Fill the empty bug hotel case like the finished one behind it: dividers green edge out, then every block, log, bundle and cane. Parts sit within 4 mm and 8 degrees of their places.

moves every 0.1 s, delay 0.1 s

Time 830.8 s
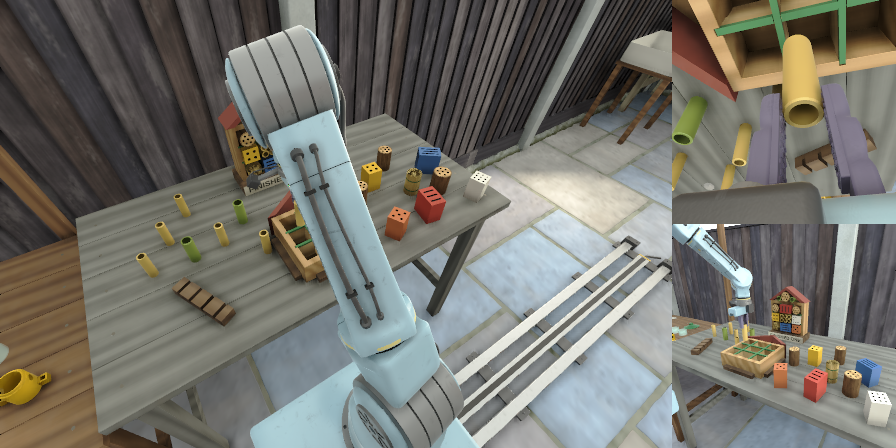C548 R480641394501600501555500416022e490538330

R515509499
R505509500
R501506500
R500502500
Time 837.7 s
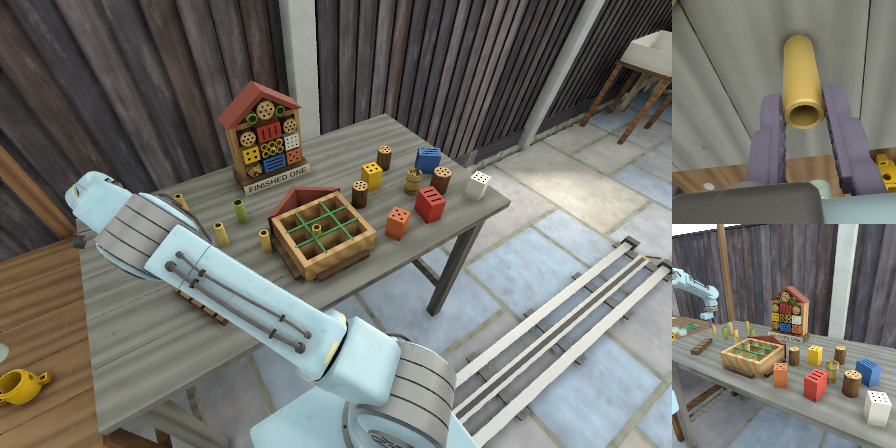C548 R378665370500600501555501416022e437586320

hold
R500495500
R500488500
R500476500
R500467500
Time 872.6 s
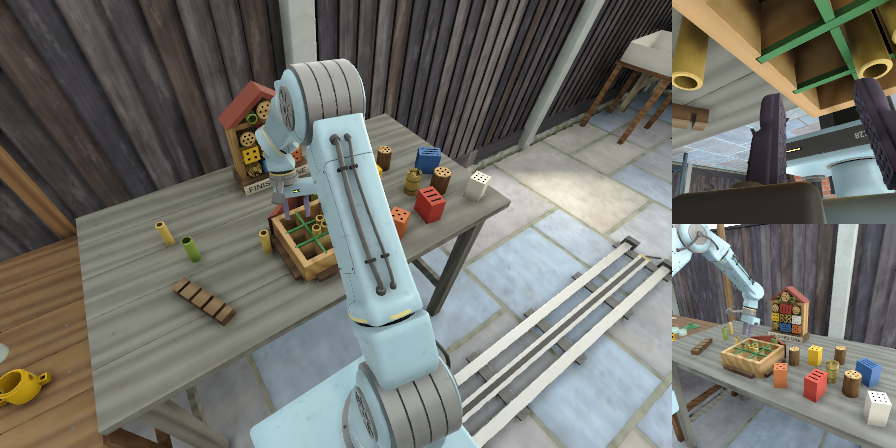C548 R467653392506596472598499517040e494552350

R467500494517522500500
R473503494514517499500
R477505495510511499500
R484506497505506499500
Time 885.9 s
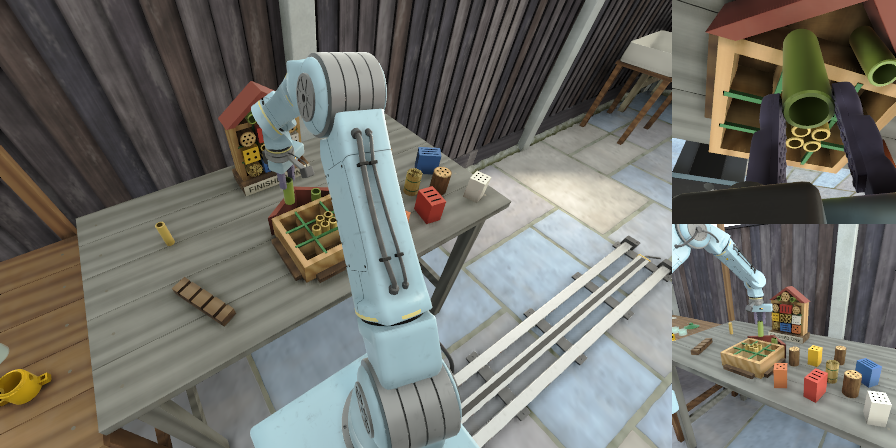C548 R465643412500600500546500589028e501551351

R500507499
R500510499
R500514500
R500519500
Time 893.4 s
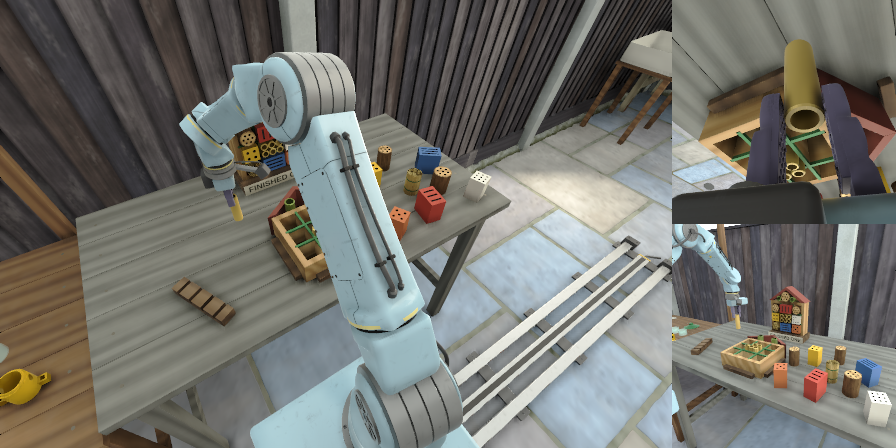C548 R438639391499600501470499595022e491548344

R559498502
R559498502
R555499501
R552499501
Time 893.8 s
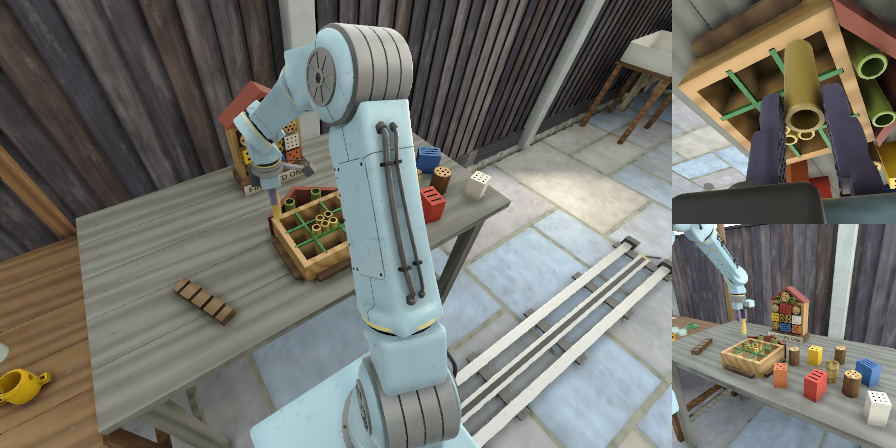C548 R464638392499600500470499595022e506541341

R543499501499500499500
R534501501
R521504501
R510506501
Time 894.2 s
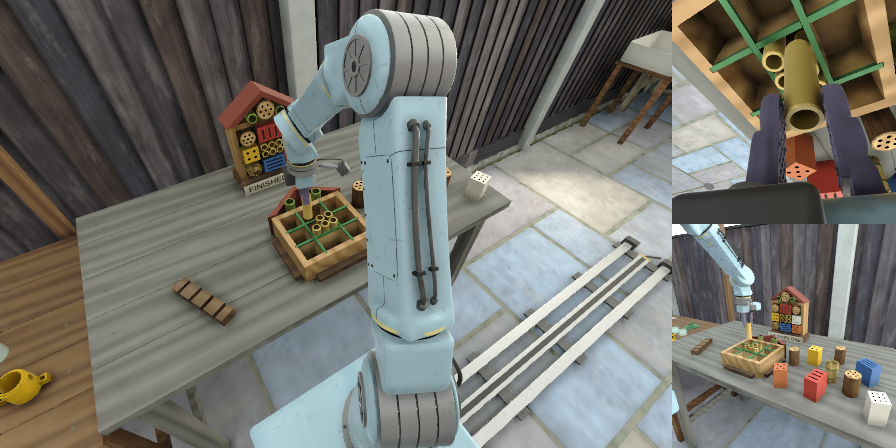C548 R482638393500600500470500595022e516537338

R503506501
hold
hold
hold
R500498500
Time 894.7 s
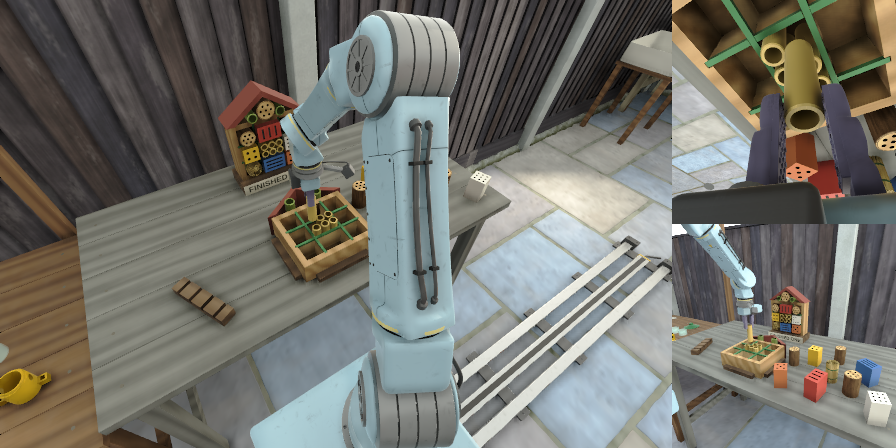C548 R483640393500600500470500595022e517537339

R500497500
R499499500
R499503500
hold
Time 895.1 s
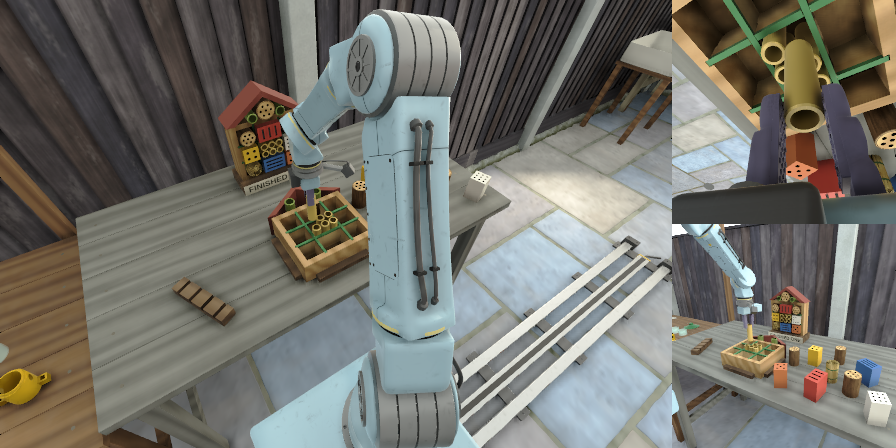C548 R483639393500600500470500595022e517537339

hold
hold
R500500500500502500500
R500500501500506500500
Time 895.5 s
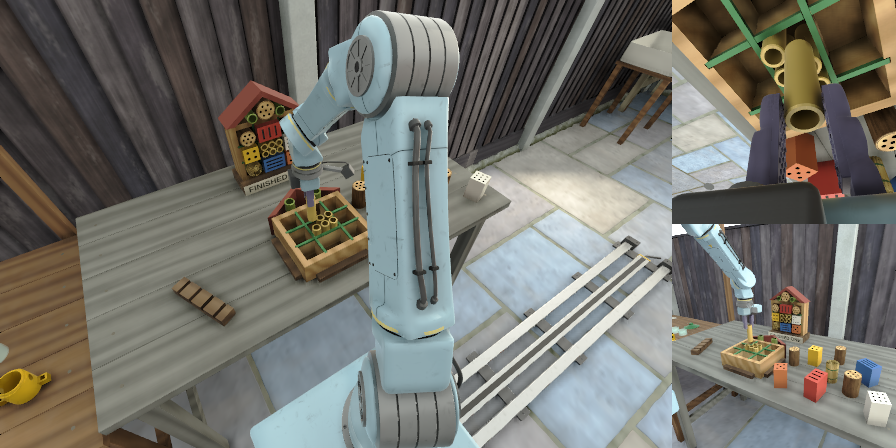C548 R483640393500600500470500595022e517537339

R499500501500512500500
R498500500500517500500
R498500500500521500500
R498500501500522500500
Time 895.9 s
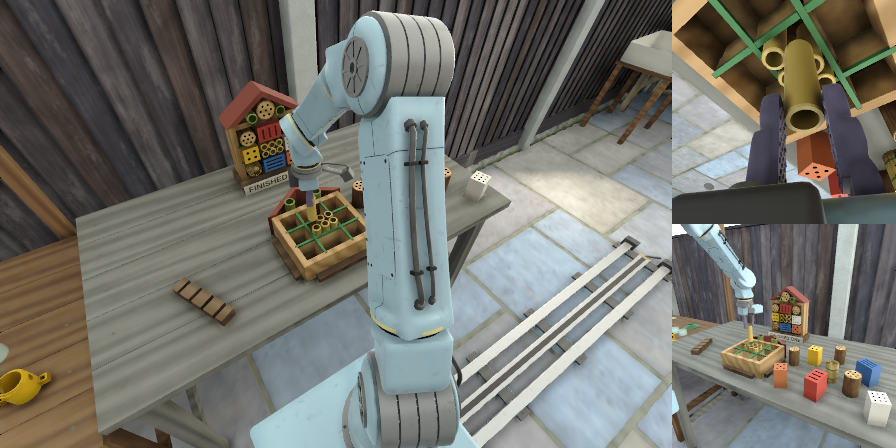C548 R483640393500600500486500599022e515537339

R498500501500520500500
R498500500500516500500
R499500500500511500500
R500500501500506500500
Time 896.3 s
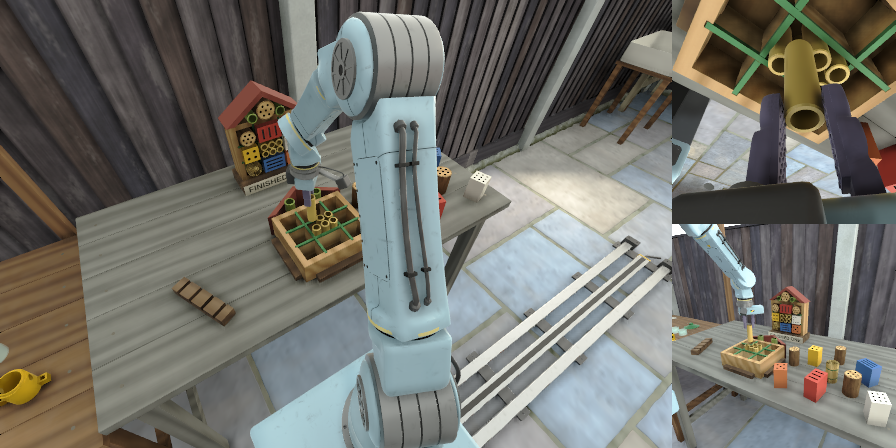C548 R482640393499600500518500598022e512537338

R499500501500503500500
R499500500
hold
hold
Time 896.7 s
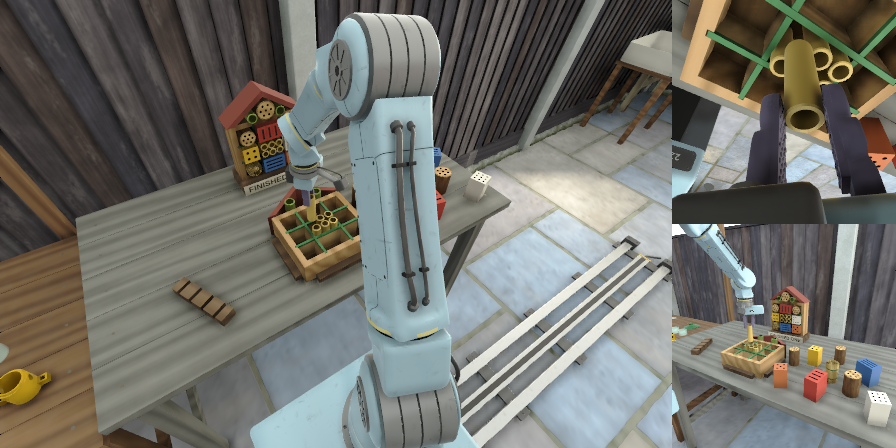C548 R482640393500600500522500598022e512537338

R500503500500499500500
R500506500
R500509500
R500511500
R500515500
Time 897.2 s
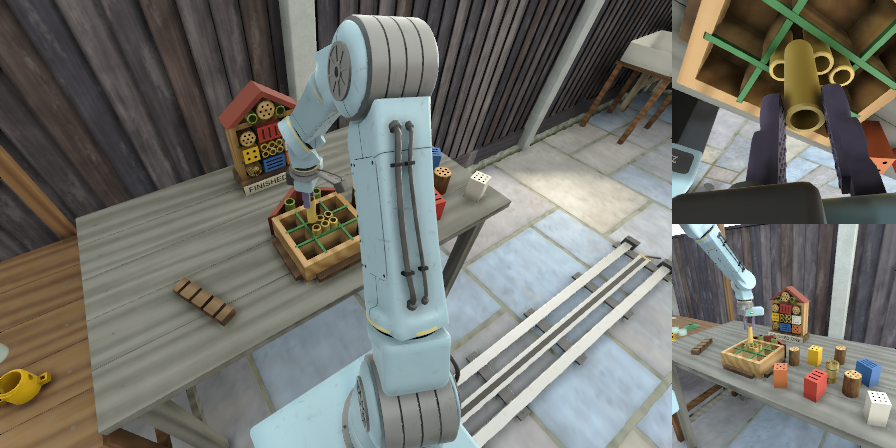C548 R482643393500600500521500598022e512538339

R500519500
R501523500
R501526499501500500500
R500526500
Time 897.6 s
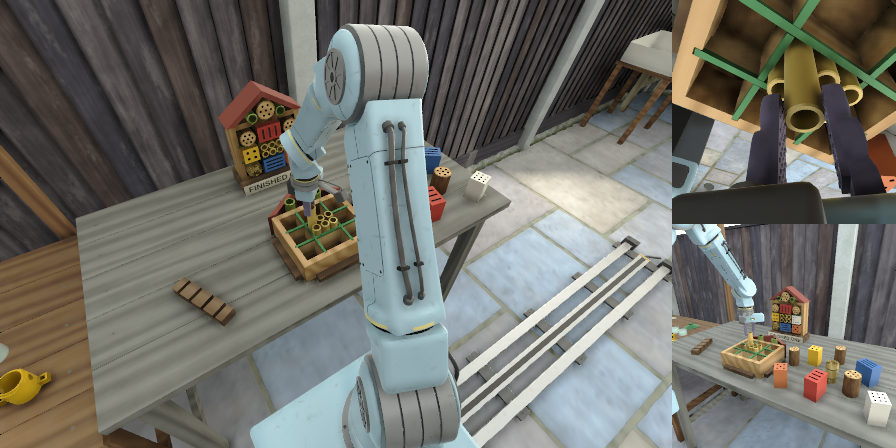C548 R482652393500600500521501598022e510543345

R500524500
R500517500
R500510500500500500510
R500505500500500500506
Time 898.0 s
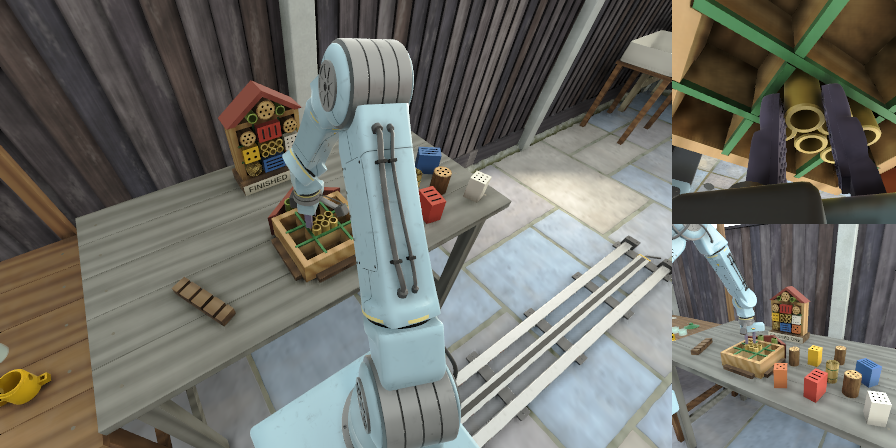C548 R482661393499600500521500598022e508547349

hold
hold
hold
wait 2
R500496499
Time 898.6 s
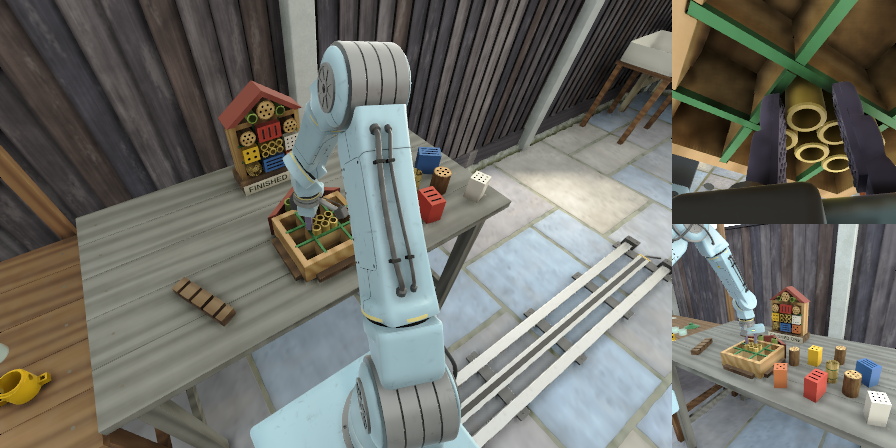C548 R482662393499600500521500598028e508547349

R500490499
R500483499
R500479501
R500482501
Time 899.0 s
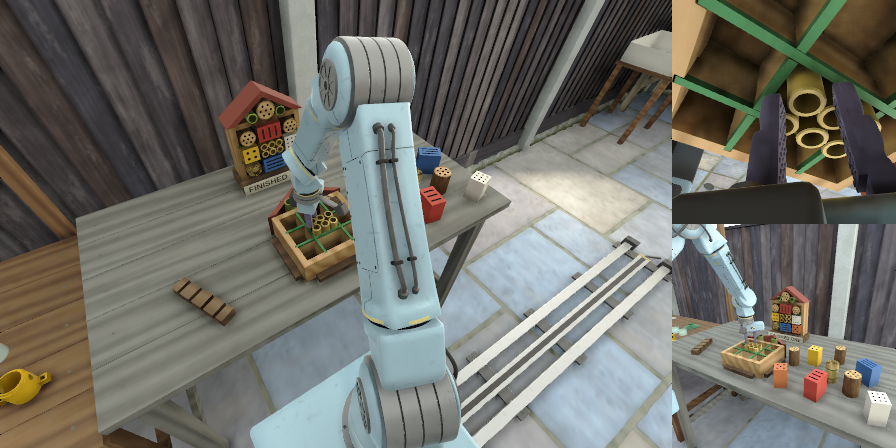C548 R482658393499600500521500598028e509545347

R500489500
R500495500
hold
hold
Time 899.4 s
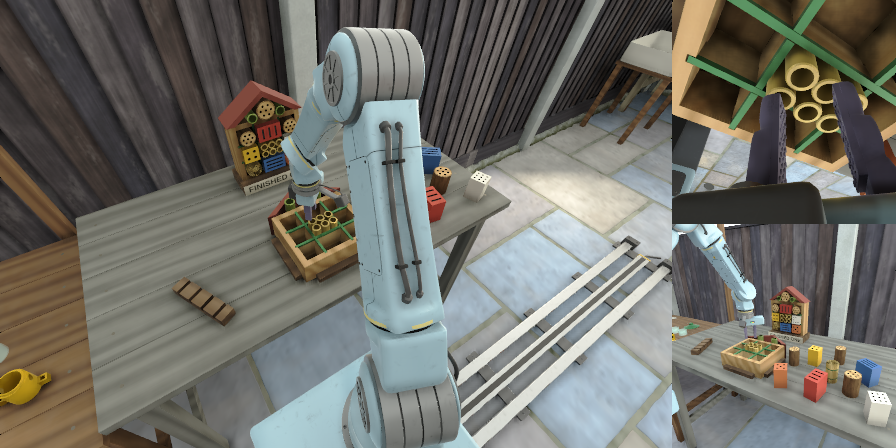C548 R482652393499600500521500598028e510542344

B500499500
B500491500
B500478500
B500463500
B500452500
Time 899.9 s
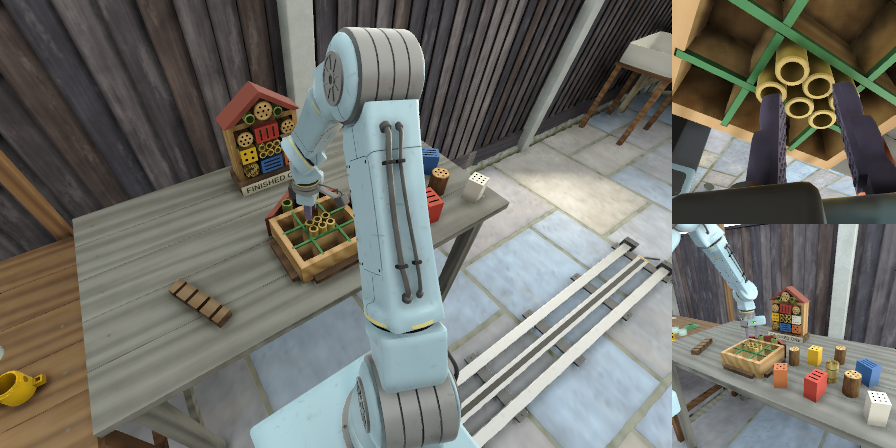C548 R482652393500600500521500598028e511542344

B500447500
B501449500
B501457500
B500469500
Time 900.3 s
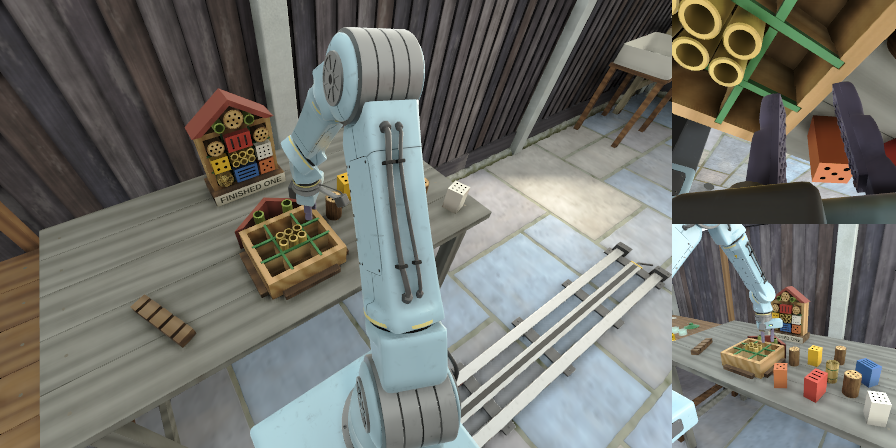C548 R482653393499600500521500598028e510542344

B500484500
hold
hold
hold
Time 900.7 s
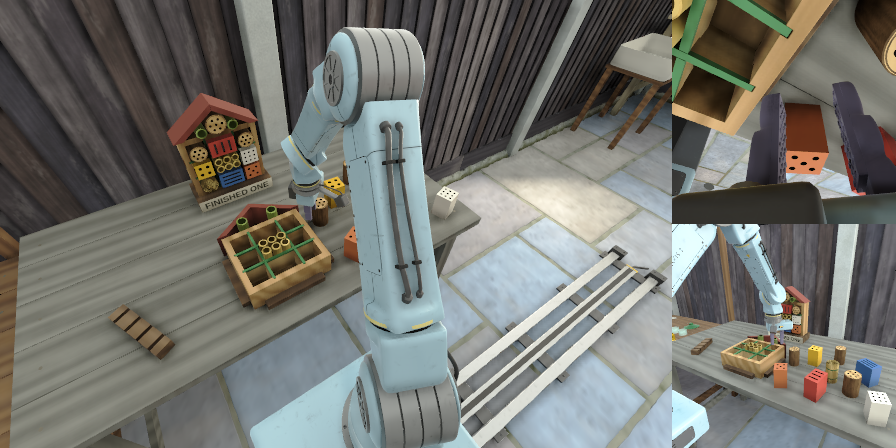C548 R482653393499600500521500598028e510542344

hold
hold
R501500500500500500536
R506500501500501500500
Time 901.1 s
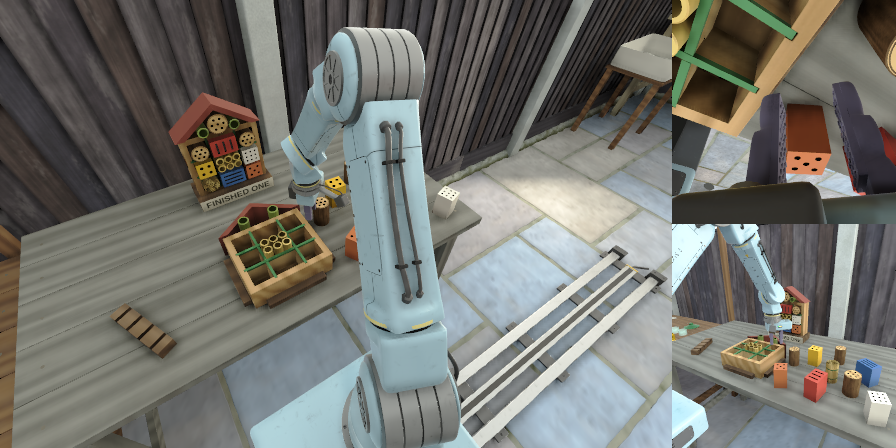C548 R482652393499600500521500598028e510542344

R512500503500502500500
R524500506500504500500
R536500509500505500500
R548500512500507500500
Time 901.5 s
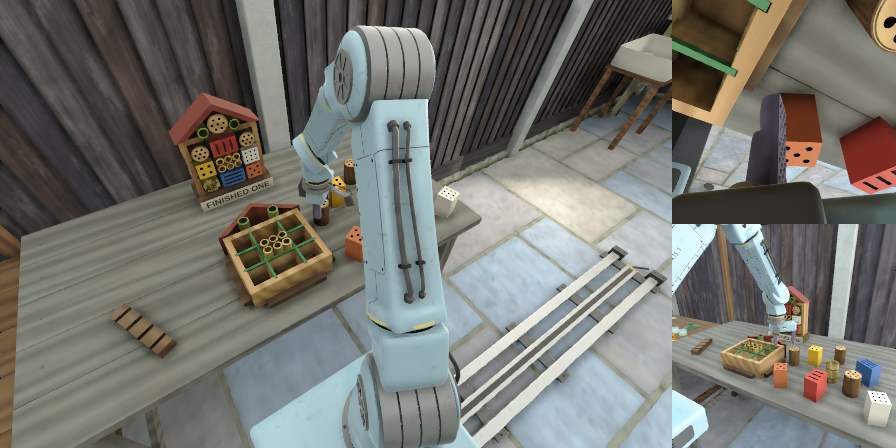C548 R490653395500600500525500597064e513542344

R556500514500508500500
R560500515500509500500
R561500515500509500500
R560500516500509500500
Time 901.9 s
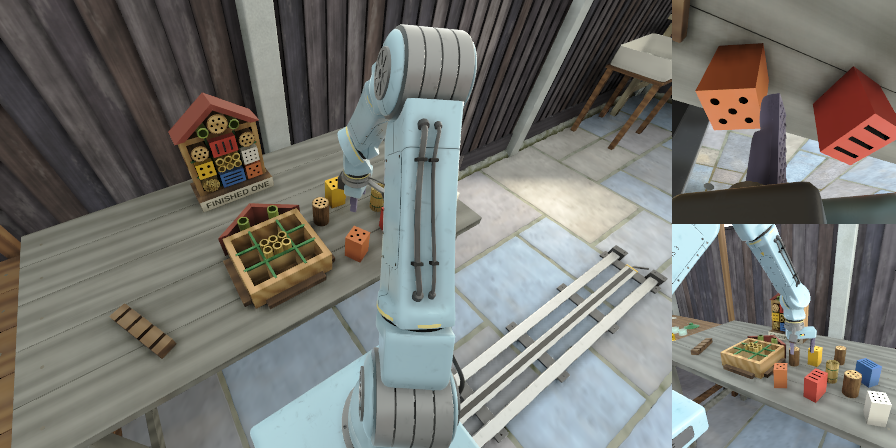C548 R518652402499600500539500592064e529543346

R561500516500509500500
R561499515500509500500
R561500515500509499500
R561500516500509499500
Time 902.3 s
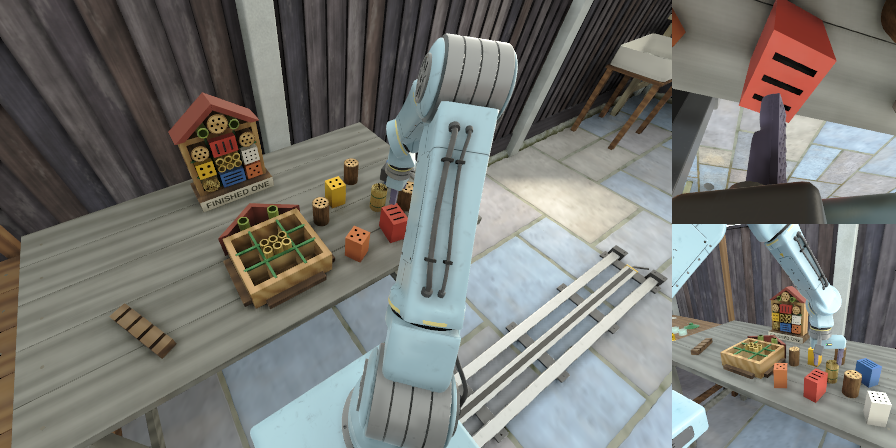C548 R545652409500600500551500586064e542547348

R560500516500509500500
R557500514501509500500
R551500512501508500500
R541503510500506500500
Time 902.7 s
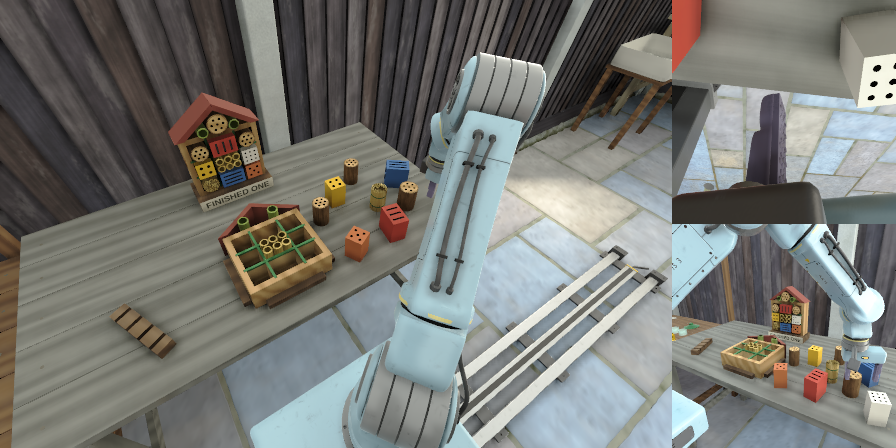C548 R567652415500600500561500579064e551552350

R533506508500504500500
R521507506
R511506503500501499500
hold
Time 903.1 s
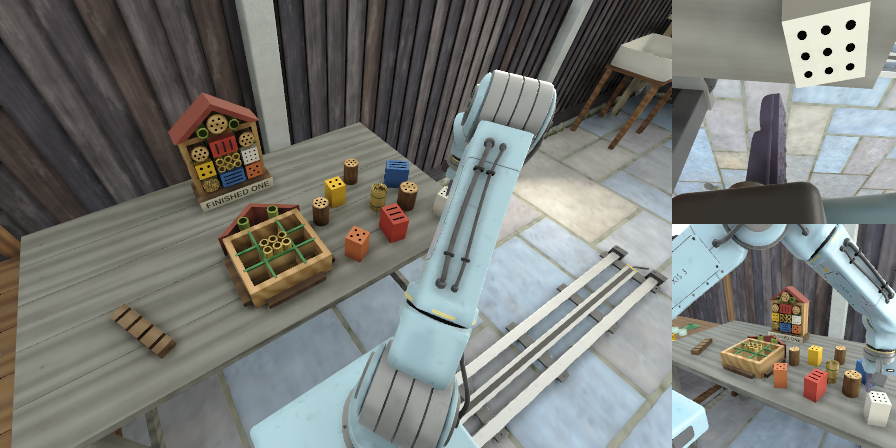C548 R580655418500600500565500576064e559559353

R500501500
R500500500
hold
R499501501
R497504503
R495508505500499501500
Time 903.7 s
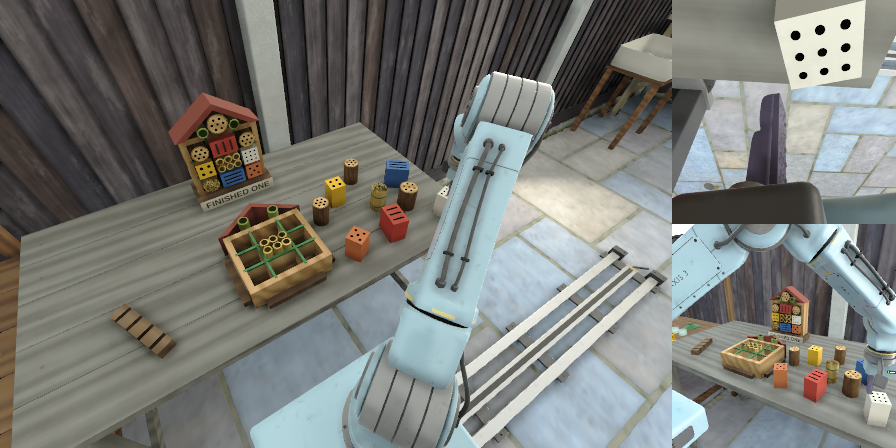C548 R580656419500600500565500576064e559560354

R494514506
R495519506
R498517504
R501511502
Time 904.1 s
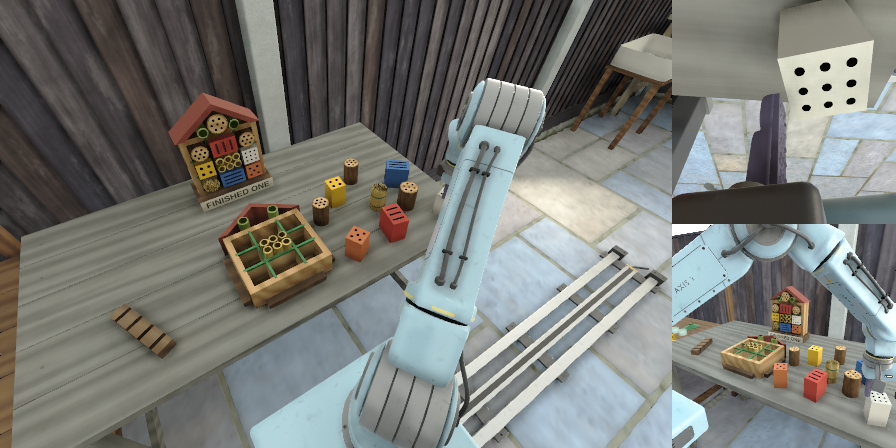C548 R578661421499600500565500576064e559563357

hold
hold
R500500500500500500472
hold
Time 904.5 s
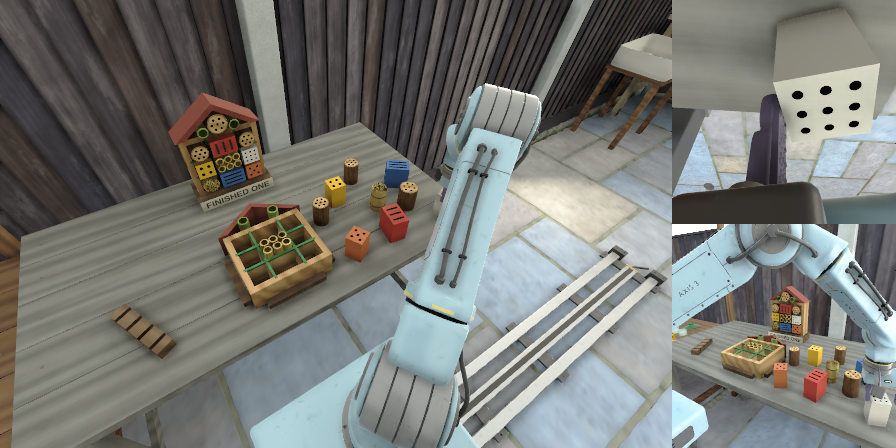C548 R578664422499600500565500576064e559565358

hold
hold
hold
hold
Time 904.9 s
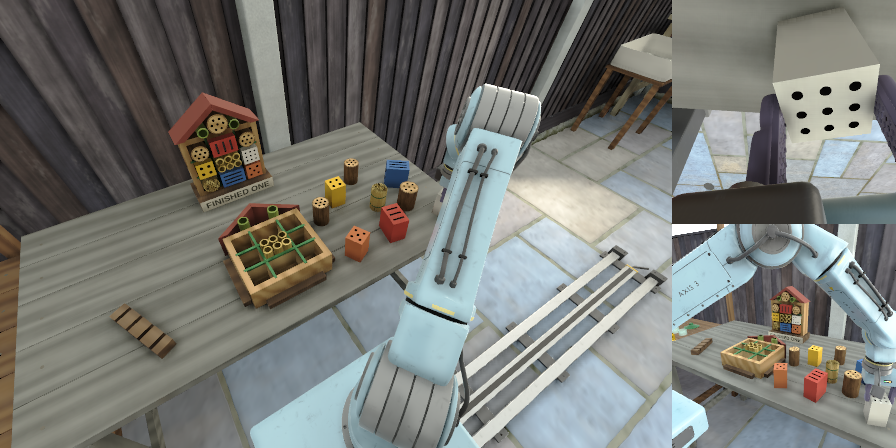C548 R578664422499600500565500576048e559565358

hold
hold
R500495500
R500488500
R500476500
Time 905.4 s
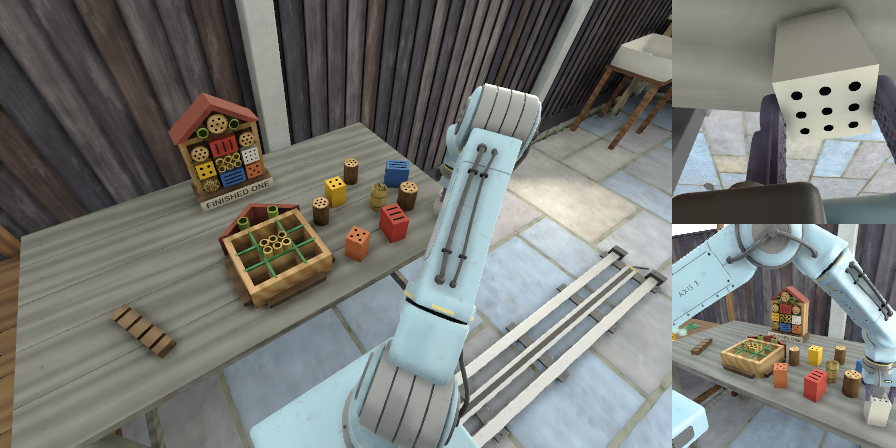C548 R578664421499600500565500576047e559565358

R500467500
R499461500501499500500
R497460499500498500500
R489468496500496500500
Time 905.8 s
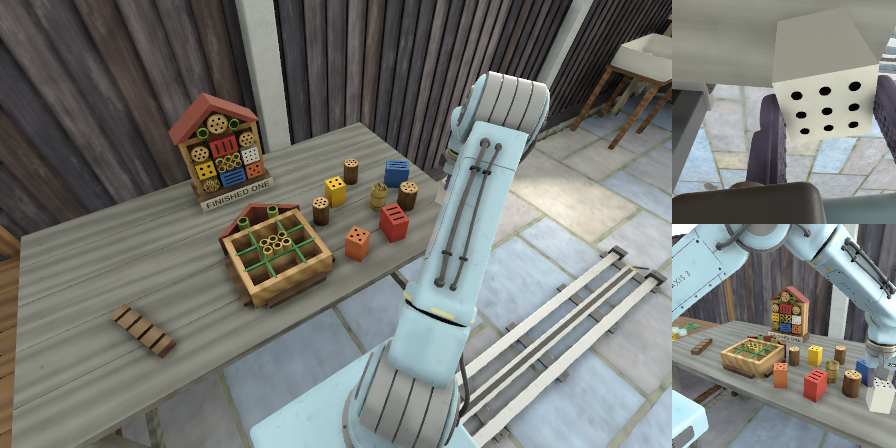C548 R578650422499600501564500577047e557558353

R479478492500493500500
R466488487500488500500
R456495483500484500500
R449499480499481500500
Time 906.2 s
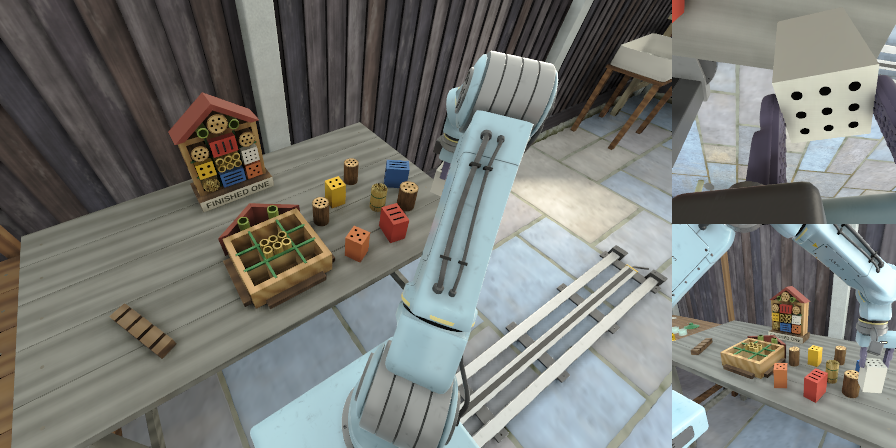C548 R569640418499600501555500583047e552550348

R446500479499480500500
R444499478500480500500
R444499478500480500500
R444499478500479500500
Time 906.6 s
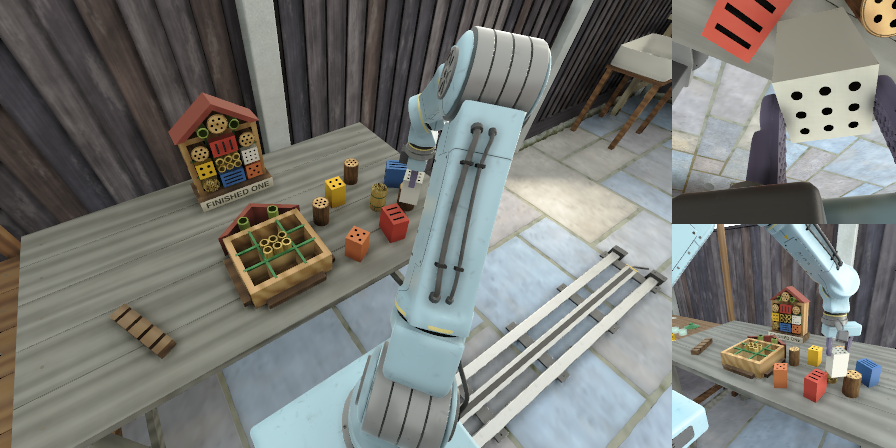C548 R546639409500600500528500596047e543541341

R446499479500480500500
R446499479500480500500
R444499478500480500500
R444499478499480500500
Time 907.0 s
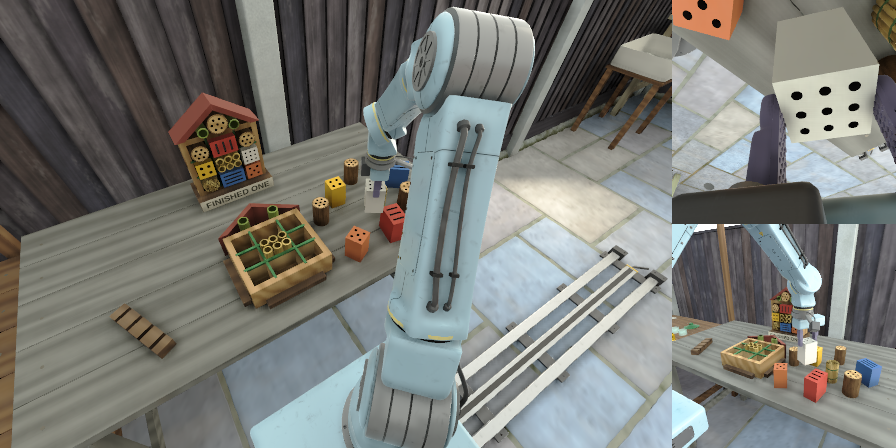C548 R521639399500600500497500600047e534536337

R445499479499480500500
R447499480500481501500
R448499480500481501500
R456499482500484500500
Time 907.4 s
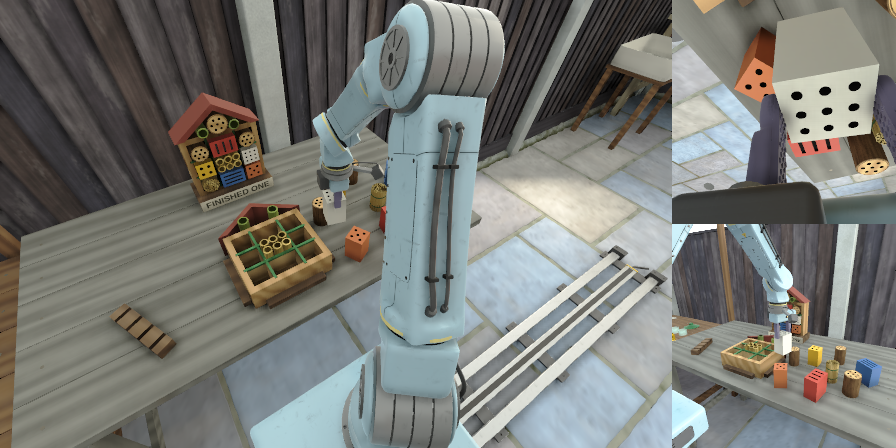C548 R497639389500600500467500594047e524534334

R463502485500487500500
R474508490500491500500
R484513494500494500500
R493513498
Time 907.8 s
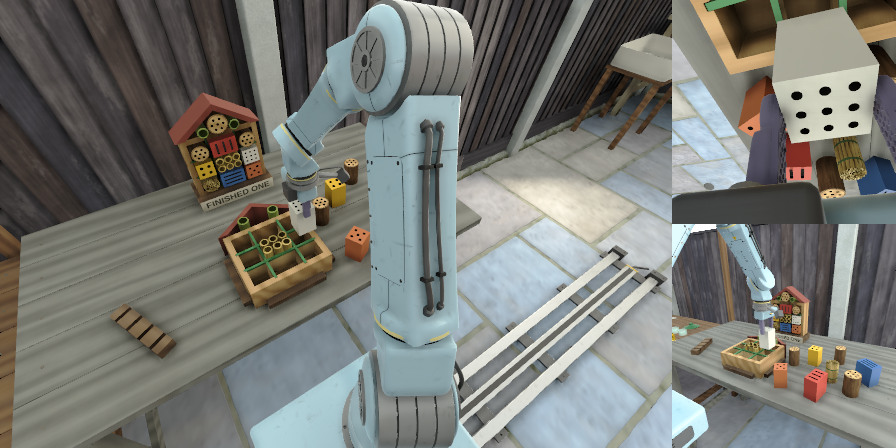C548 R480640383500600500448500586047e517534335

R498510499500499500500
R500505500
hold
R500500500
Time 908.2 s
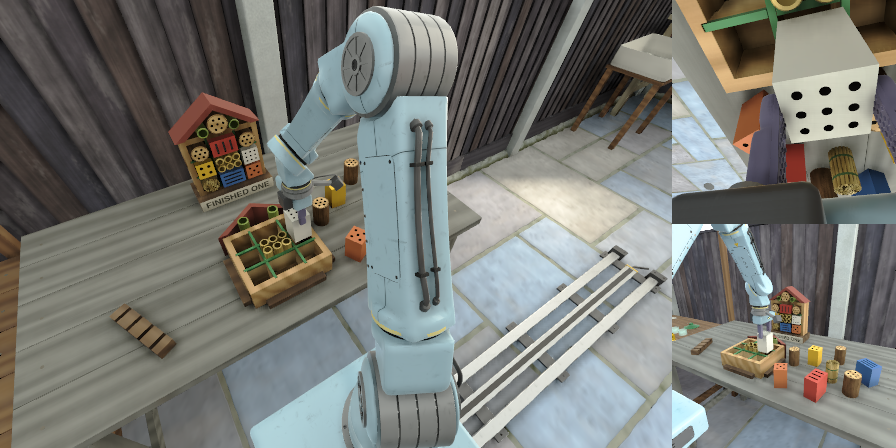C548 R478645382500600499446501584047e516536337

hold
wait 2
R500502500500500501500
R500506500
R500509500
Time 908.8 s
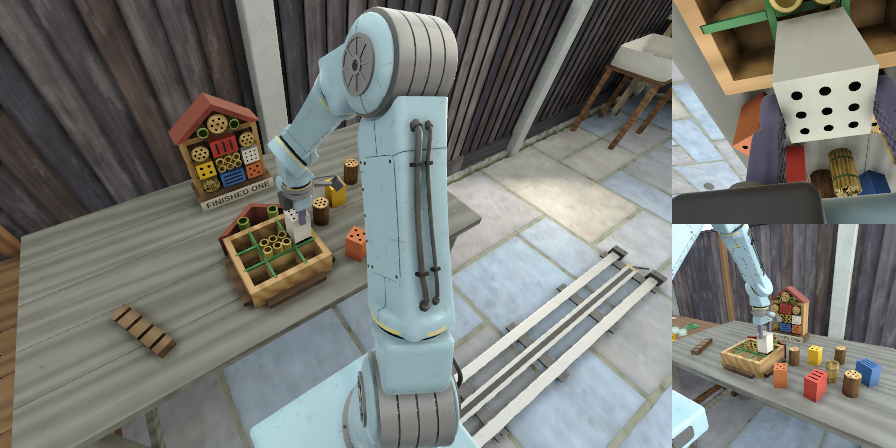C548 R478645382500600499446500584047e516536338

R500512500
R500517500
R500522500
R500524500
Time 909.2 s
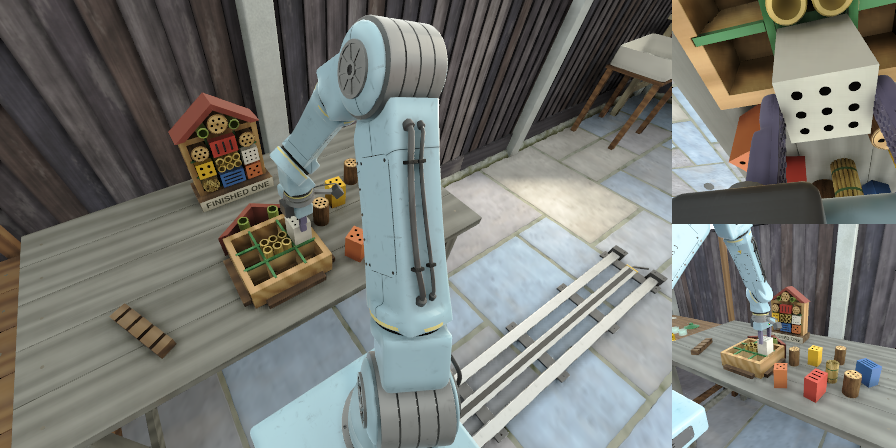C548 R478654382500600499446500584047e514540342

R500523500
R501518500
R501512500500500500510
R500505500500500500505
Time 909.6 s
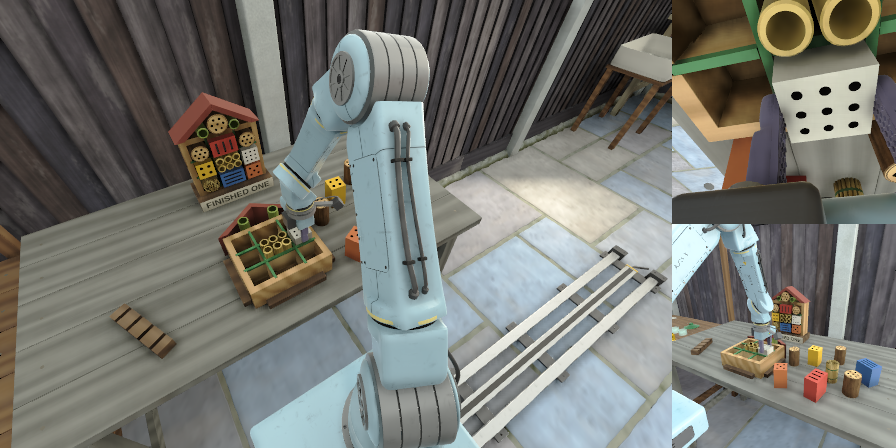C548 R479661382499600499446500584047e512544346

hold
R500500500
hold
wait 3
R500495499
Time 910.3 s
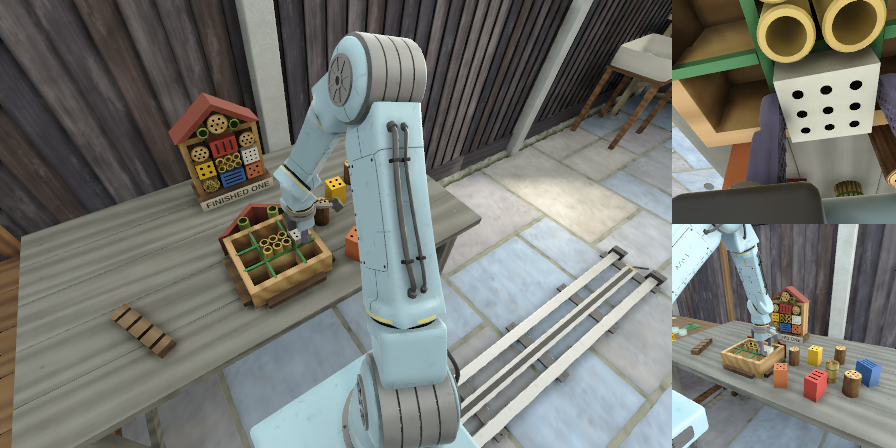C548 R478662382499600499446500584052e512545347

R501488499500500500512
R502481502
R504479507500501500500
R510486517500502500500
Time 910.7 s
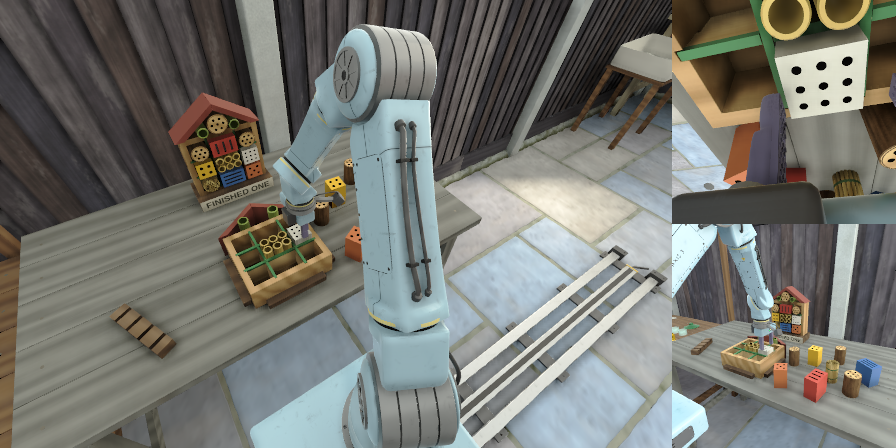C548 R479656383499600499446500584064e513542345

R515494528500502500500
R521498541500503500500
R526498550500504500500
R529499554500505500500
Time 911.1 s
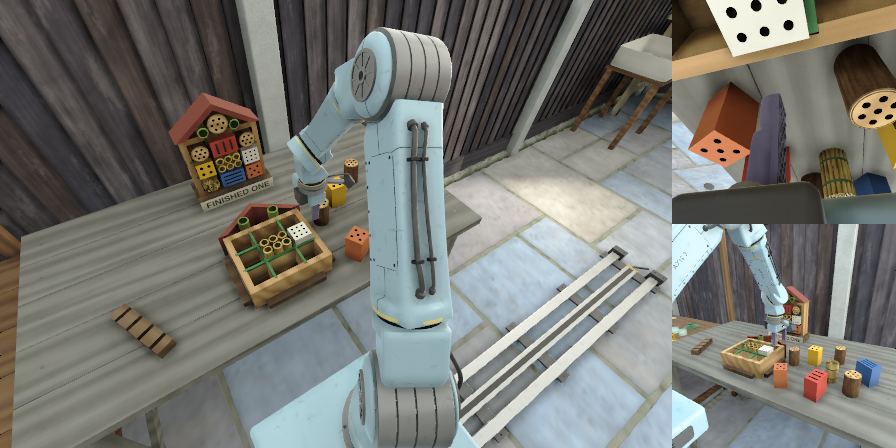C548 R487653397500600500450500586064e519544347

R529499554500505500500
R528499552501504500500
R525500547501503500500
R520502538500503499500
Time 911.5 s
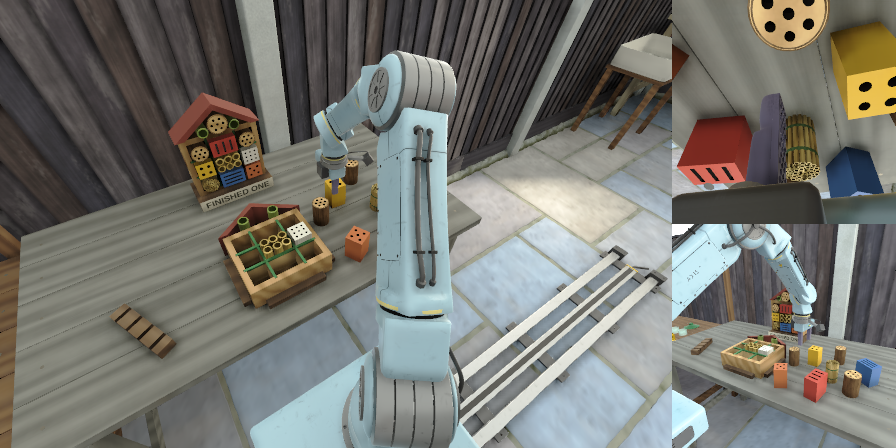C548 R500653423500600500456500590064e526556359

R515505529500502499500
R509507518501501500500
R506507510
R502504505
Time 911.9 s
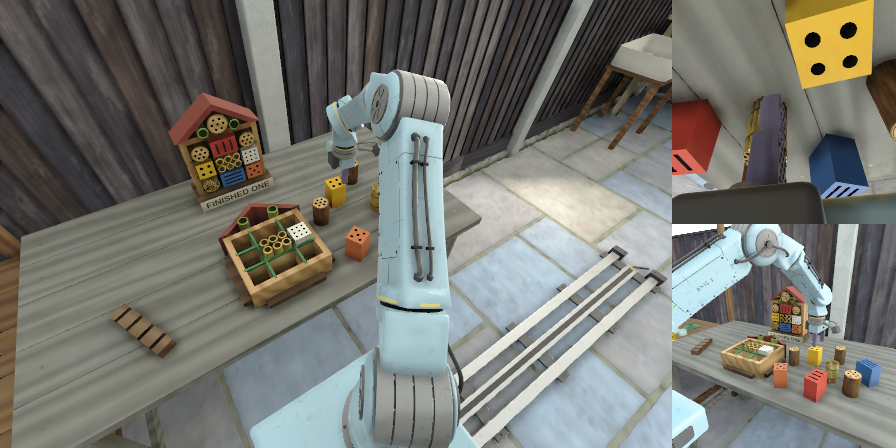C548 R505655432500600500458500591064e528563364

hold
hold
hold
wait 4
R496503498500498500500
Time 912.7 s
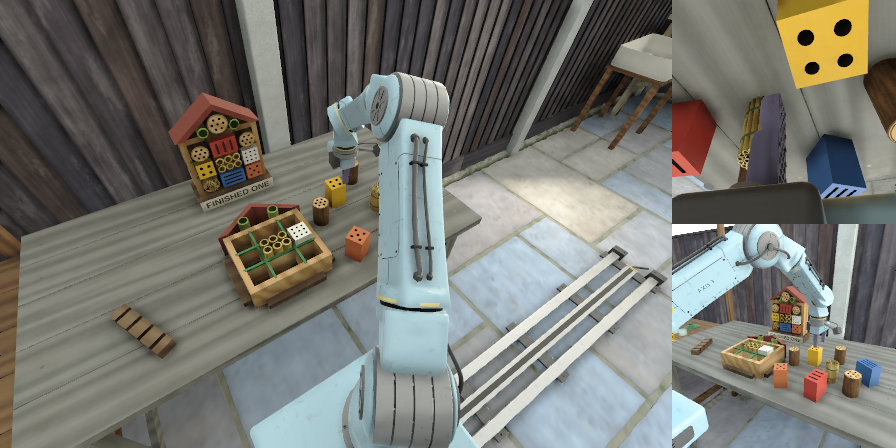C548 R505655432500600500458500591064e528564365

R492508498500496500500
R491515498500496500500
R493519499500497500500
R495516501
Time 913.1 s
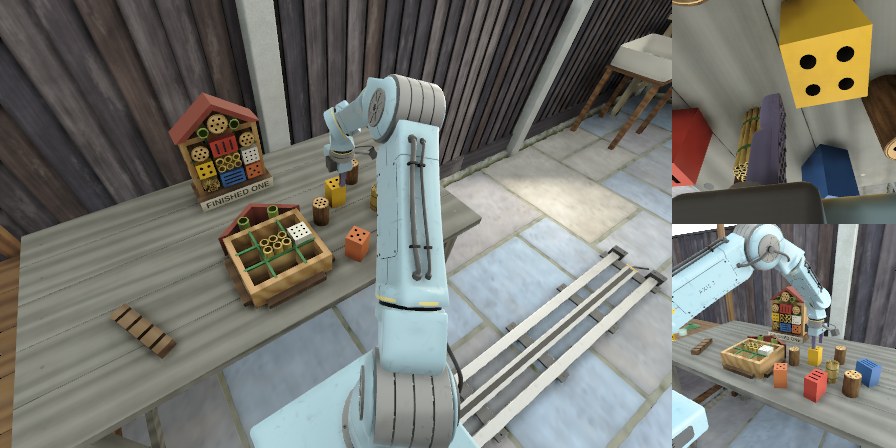C548 R503659432500600500454500589064e526565366

R497511502
hold
hold
R500500500500500500472
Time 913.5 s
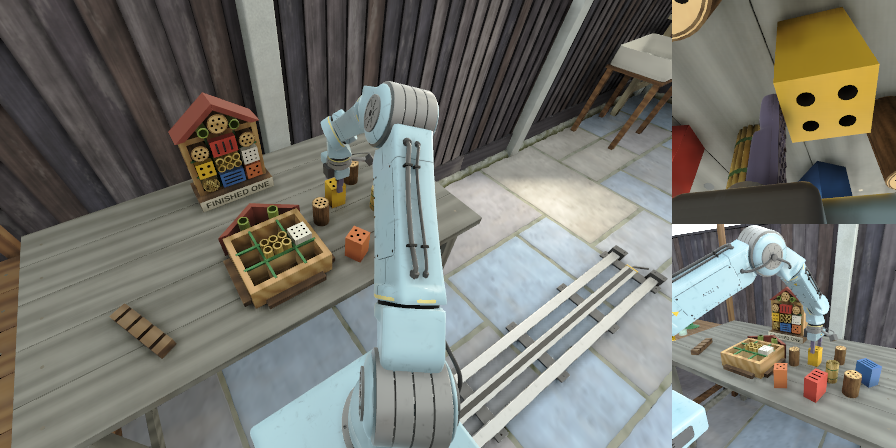C548 R501664432500600500453500588064e525568368

hold
hold
hold
hold
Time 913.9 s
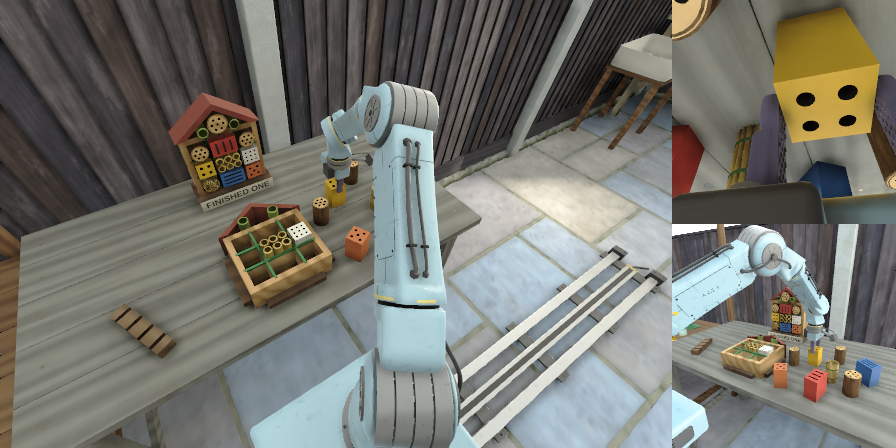C548 R501664432500600500453500588048e525568368

hold
hold
hold
R500494500
R500487500
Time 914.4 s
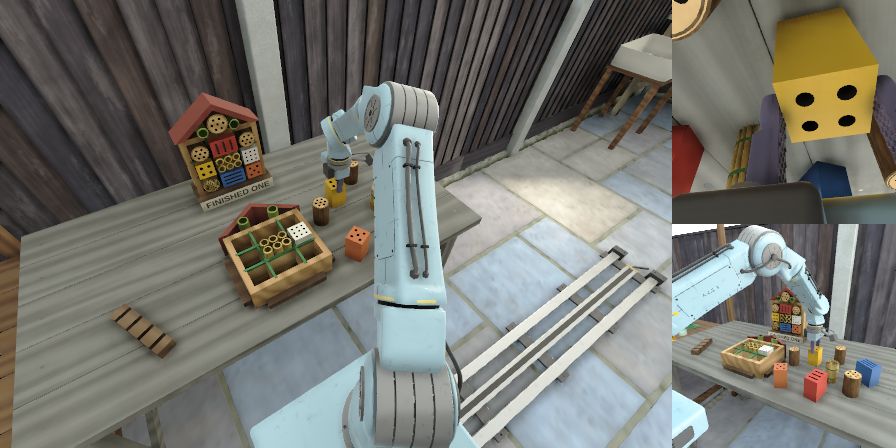C548 R501664432500600500453500588047e525568368

R500476500
R500465500
R499459499
R498459496
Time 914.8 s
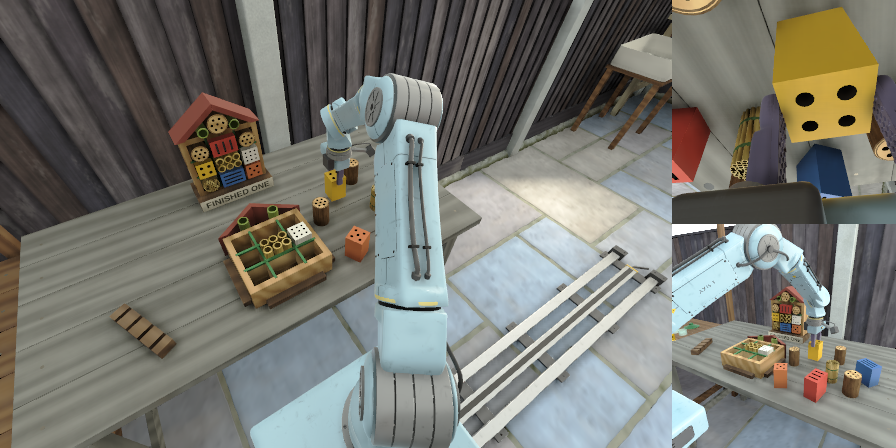C548 R501654432500600500453500588047e525563364

R492468488
R484480479500499500500
R475491469
R469496460500498500500
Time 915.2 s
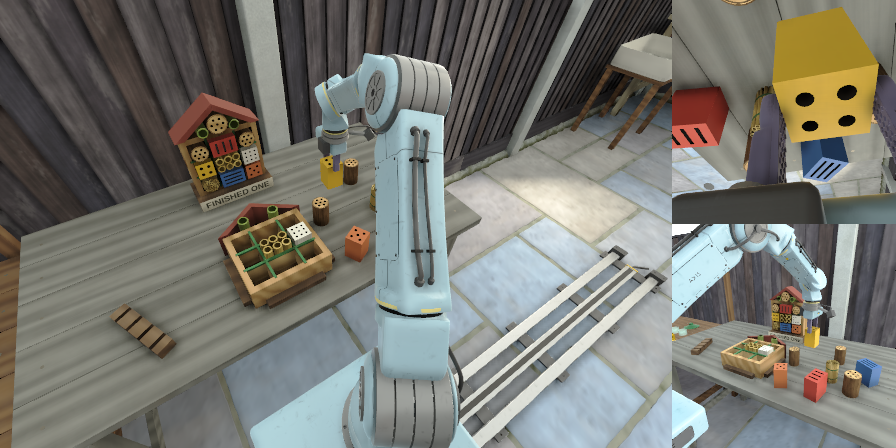C548 R497640427500600500452500588047e524554357

R465498454e490478479
R464499452499499500500e488480479
R464499452499498500500
R462499451
